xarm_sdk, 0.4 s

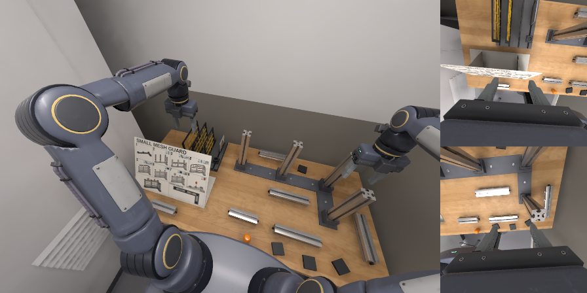R 450 -337 371, -11 0 -99, 1 -100 -1, 70. L 474 311 402, 0 0 -100, 1 -100 0, 65. Base. Camera 47 24 839, 63 20 -75, 31 -95 0
right.set_servo_cartesian([450.1, -336.6, 370.7, -179.7, 6.2, 0.6])
right.set_gripper_position(540)
left.set_servo_cartesian([474.3, 310.8, 401.7, 179.9, 0.0, 0.5])
left.set_gripper_position(502)
base.move(0.0, 0.0, 0.0)

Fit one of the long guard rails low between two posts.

right.set_servo_cartesian([421.9, -431.2, 349.7, -179.8, 10.6, 0.9])
left.set_servo_cartesian([474.5, 310.8, 401.6, 180.0, 0.0, 0.5])
base.move(0.0, -0.1, 0.0)
